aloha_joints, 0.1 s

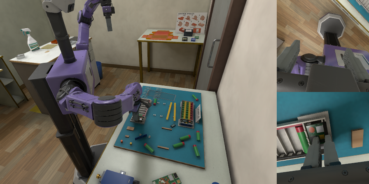R joints 120 53 49 132 70 79 77, 370 -184 42, 0 -1 -100, -47 -88 1, 12. L joints 170 45 66 98 43 -163 130, 293 207 494, 0 0 -100, 0 -100 0, 94. Torso joints 806. Base. Camera 292 -845 723, 12 80 -59, 98 -19 -5
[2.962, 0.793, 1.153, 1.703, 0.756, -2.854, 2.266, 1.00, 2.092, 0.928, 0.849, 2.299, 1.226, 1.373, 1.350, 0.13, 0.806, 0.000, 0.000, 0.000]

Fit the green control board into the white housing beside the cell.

[2.962, 0.793, 1.153, 1.703, 0.756, -2.853, 2.265, 1.00, 2.083, 0.935, 0.845, 2.303, 1.217, 1.358, 1.357, 0.07, 0.806, 0.000, 0.000, 0.000]
